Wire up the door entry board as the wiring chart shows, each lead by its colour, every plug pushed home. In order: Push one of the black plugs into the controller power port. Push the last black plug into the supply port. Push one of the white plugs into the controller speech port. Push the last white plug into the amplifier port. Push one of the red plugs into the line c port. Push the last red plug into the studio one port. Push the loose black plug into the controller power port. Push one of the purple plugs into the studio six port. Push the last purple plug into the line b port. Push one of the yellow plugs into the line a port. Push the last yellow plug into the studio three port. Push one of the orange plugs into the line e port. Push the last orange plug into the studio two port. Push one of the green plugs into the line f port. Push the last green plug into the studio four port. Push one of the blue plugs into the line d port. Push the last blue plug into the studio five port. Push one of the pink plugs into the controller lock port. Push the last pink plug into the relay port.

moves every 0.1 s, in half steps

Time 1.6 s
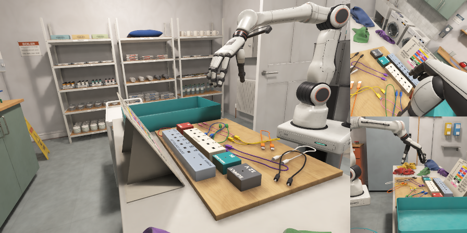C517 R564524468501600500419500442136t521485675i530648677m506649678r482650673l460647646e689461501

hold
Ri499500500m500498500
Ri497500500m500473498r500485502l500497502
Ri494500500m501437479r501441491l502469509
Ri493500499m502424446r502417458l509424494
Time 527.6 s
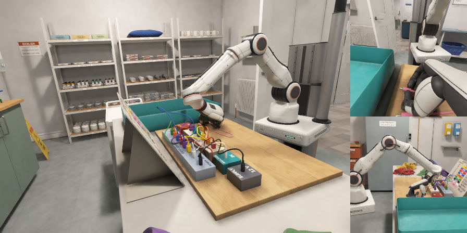C517 R545589513494586551598497518000t526552654i526583656m509562605r486557594l470556584e600485502

Rt500511495i502488494m500500496r500500496l500501497
Rt501519490i503482489m500499495r500500496l501500496
Rt502521490i504483490m500500495r500500496l501501496
R506500502i504483490m500500495r500500496l501501496
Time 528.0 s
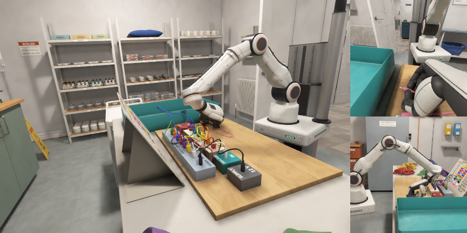C517 R546590513494586551598496517000t526553653i526579655m509561599r486557589l470556580e600485502

R506492502m500500496r500500496
R503480503i504482489m500500496r500501496l500501497
R501468502t501517491i503485491m500500496r500501496l500501497
R502468501t500512493i502489494m500500496r500501496l500501497
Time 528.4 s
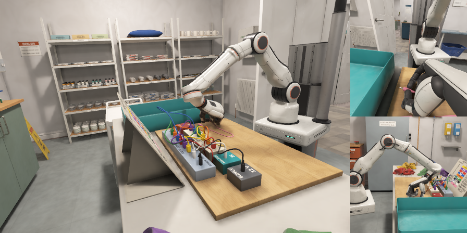C517 R546585513494586551598496518000t526554654i526580656m509562594r486558584l470558576e601484503

R500476500t500509495i502491496m500500496r499501496l500501497
R500486500500500500500t501512494i502489495m500501496r499501496l500501497
Rt501511494i502490495r499501497
Rt500508496i501492496m500502498r500502498l500501498
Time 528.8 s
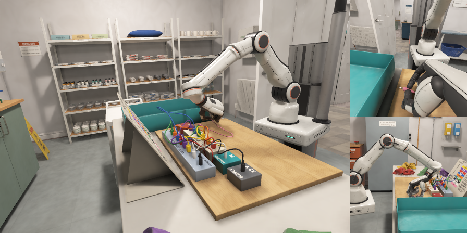C517 R546582513494586551598496518000t525554654i526580656m510563589r486559580l469559572e602483503

Rl500500499
Rr500502500
R502490501
R500478500498502501500
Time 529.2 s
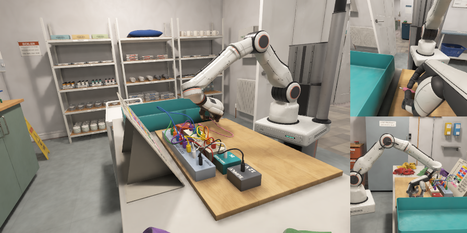C517 R546581513494586551598496518000t525554654i526580656m509564589r486561579l469559572e602482503

R493468496490504505500
R486464491483506507500
R479464485474510511500
R472466481466514517500
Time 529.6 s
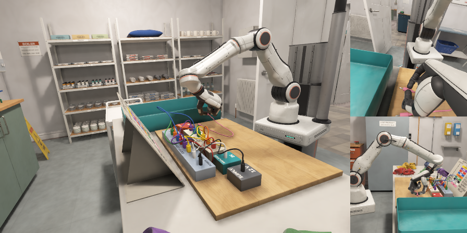C517 R542574509491592537599505511000t525554654i526580656m509564589r486561579l469559572e606479507

R465468477458518521500t501510495l501500501
R461472471454518521500t501512493i502489494
R457476468454518521500t502514492i503487493
R456478468453520523500t502516491i503485492
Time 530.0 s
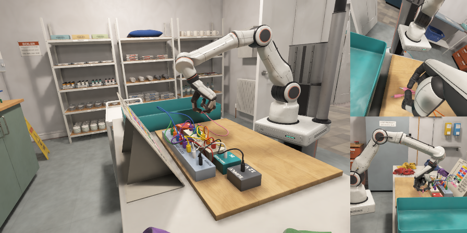C517 R532569501479598508597521492000t526554654i527580656m509564589r486561580l469559572e609475514

R456480466453522523500t502518489i503483490
R456482466451522523500t502521488i503481489
R453484463451522523500
R453486463453524523500t503522488i502479488
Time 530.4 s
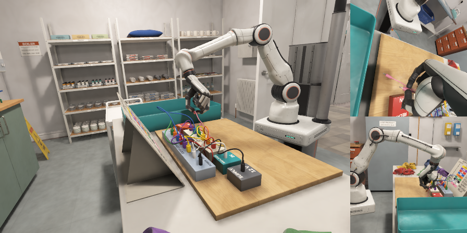C517 R520566491464591481590529466000t525555654i528580656m509564589r486561580l469559572e612473520

R454488461454524521500
R454490461454524519500
R452492460457526518500
R452494458459528517500
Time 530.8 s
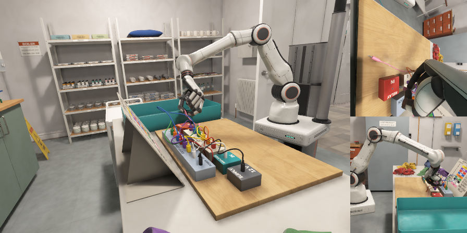C517 R508563481447577463577524441000t525555654i526579657m509564589r486561580l469559572e613472523

R454498459459530517500
R454500459460530515500
R454500461464530514500
R454502461467530513500
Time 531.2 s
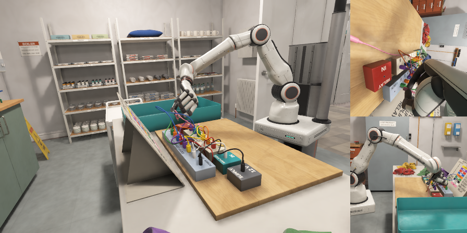C517 R496562471432561459559511420000t525555654i526579657m509564589r486561580l469559572e612473524

R459506464469528511500
R466512469474526509500
R475518478481522507500
R485520487488516505500
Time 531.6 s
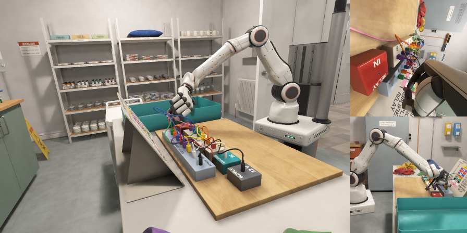C517 R488565466423551463543499410000t525555654i526579657m509564589r486561580l469559572e609474523

R494522494493510504500
R499518498495506503500
R501512498t502521489i504480488
Rt502517492i504484491m500501499r499501498l500501499
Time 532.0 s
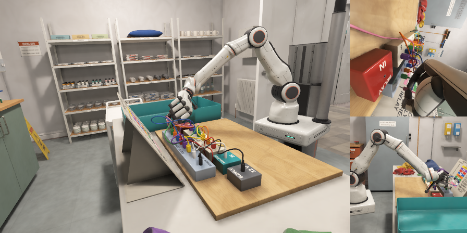C517 R487568465421549464540497408000t525555655i527580657m509564589r486561580l469559572e608475522

Rt501513494i502488493m500501498l500501498
Rt500511494i498489494m500500499l500500499
hold
Rm500500501l501499501
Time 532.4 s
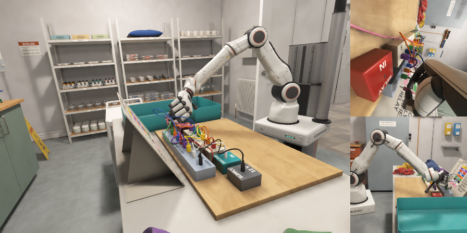C517 R487568465420549464540497408000t523555655i526580657m509564587r485561578l468560571e608475522

hold
Rm500500501r500500501
hold
hold
R504500501495500503500
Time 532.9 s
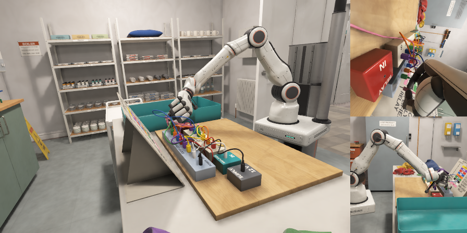C517 R487568465420549464540497408000t523555655i526580657m509564588r485561579l468559572e608475522

R504502499493500504500
R506506502490500505500t503512494i503488493
R506506502490500505500t503511495i502489494
R504504501t503512494i502488493
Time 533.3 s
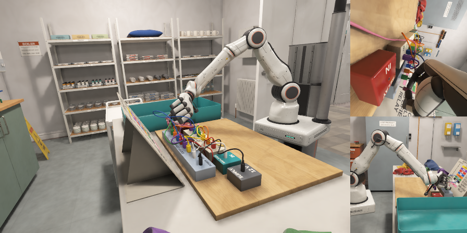C517 R487569465419544461540492409000t523555655i527580657m509564588r485561579l468559572e606476523

Rt502511495i501489494
Ri502489494
R502498501
hold
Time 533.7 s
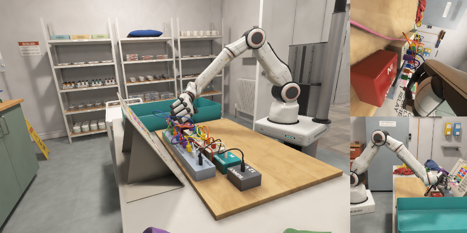C517 R487569465419543461540492409000t523555655i526580657m509564588r485561579l468559572e606477523

R500500500504500501500
R498500499510500503500
R498500499511500505500
R498502499509500505500t503512494i503488493
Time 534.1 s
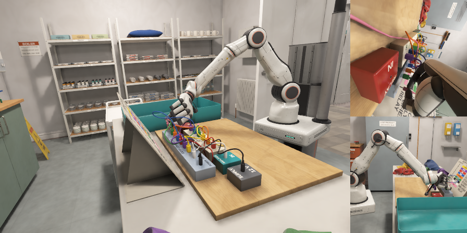C517 R487570465418543463540499408000t523555655i526580657m509564588r485561579l468559572e606476522

R500502500506500502500t502511495i502489494
hold
hold
hold
hold
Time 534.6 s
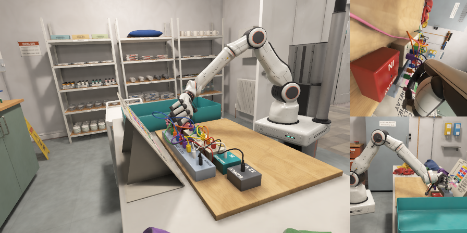C517 R486570465418544464540500408000t523555655i526580657m509564588r485561579l468559572e607476522

hold
hold
hold
R502498501501500502500
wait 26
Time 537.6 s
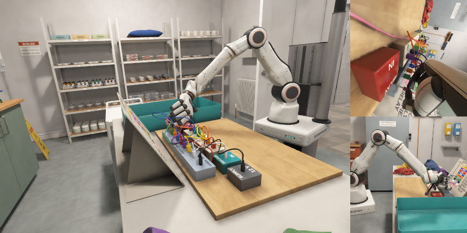C517 R486570465417544464540501408000t523555655i526580657m509564588r485561579l468559572e607476522

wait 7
R504498499
hold
R504500499t503512494i503488493
Ri502488494
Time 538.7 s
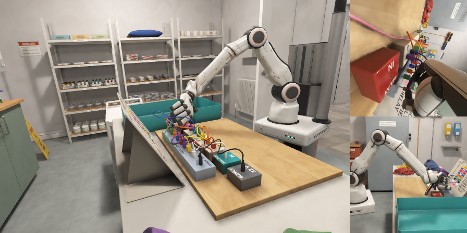C517 R487570464417544464540501408000t524555655i527580657m509564588r485561579l468559572e607476522

R504502501i502488493
R504504501t503514493i503486492
R502504501t503517491i503484490
R502504501t503519490i503481489
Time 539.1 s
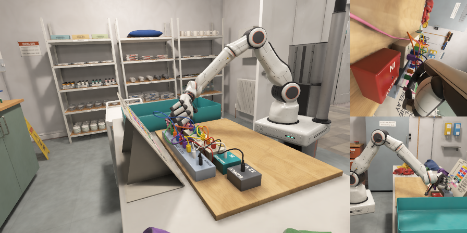C517 R487571465418544464540501408000t524555655i526580657m509564588r485561579l468559572e607476522

Rt504521488i504480487
Rt505523487i505478486
Ri504477486
hold
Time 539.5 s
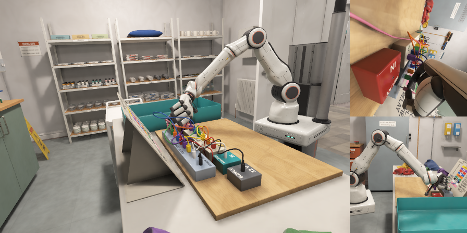C517 R487571465418544464540501408000t523555655i526580657m509564588r485561579l468559572e606476522

hold
R504502501
R506504502
R508506502
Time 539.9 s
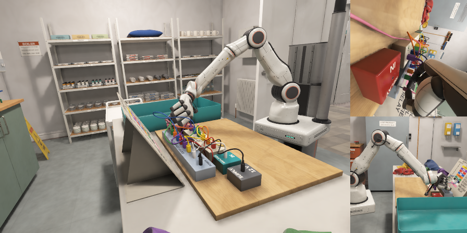C517 R487571464418544464540501408000t524555655i526579658m509564588r485561579l468559572e607476522

R508508502
R506510502
R506514502
hold
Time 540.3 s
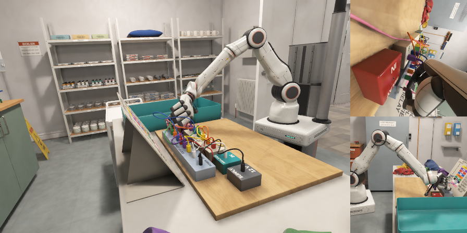C517 R487571465418544464540500408000t523555655i526579658m509564588r485561579l468559572e606476522

hold
hold
R508506502502496501500
R507502504501492502500
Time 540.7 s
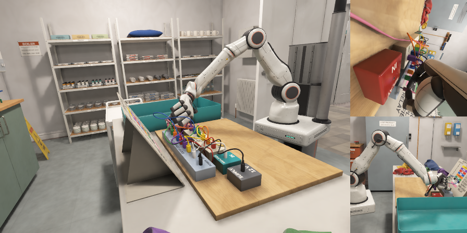C517 R487572465419544462542500409000t523555655i526580658m509564588r485561579l468559572e606477522

R507502504501492502500
R507502504503492503500
R507504504t505524486i505476485
R507506504
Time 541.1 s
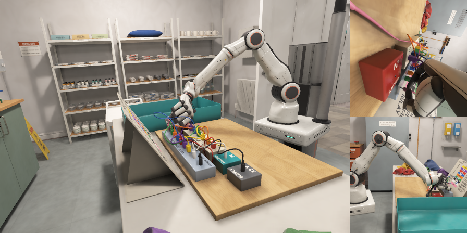C517 R488572465420544459546501411000t523556655i526580658m509564588r485561579l468559572e605478523

R507508504
R505510504
hold
hold
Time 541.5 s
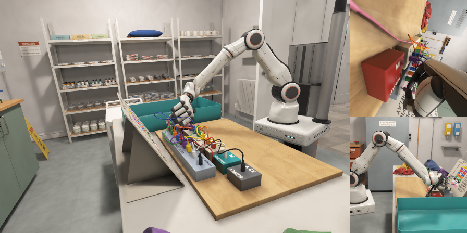C517 R488572465420544459546501411000t522556655i526580658m509564588r485561579l468559572e604478523

hold
hold
R505508504
R505510504
R505514504
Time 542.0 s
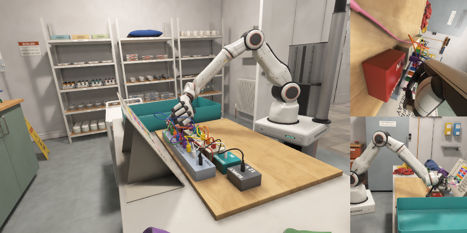C517 R488573465420544458547500411000t522556655i526580658m509564588r485561579l468559572e604478523

R505518504
R505520504
R505522504
hold
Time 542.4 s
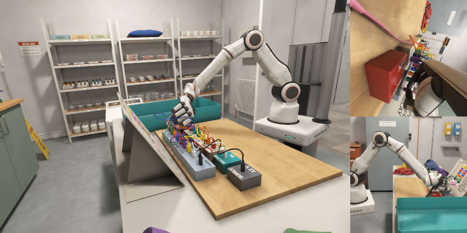C517 R488574465420544458547500411000t522556655i526580658m509564588r485561579l468559572e603478523

hold
hold
hold
R503508503
R504504501
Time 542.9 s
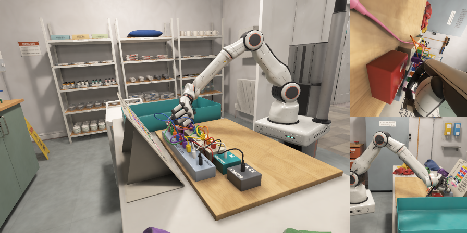C517 R488574465421545458547500412000t522556655i526580658m509564588r485561579l468559572e603479523

R504500501
R504496501
hold
hold
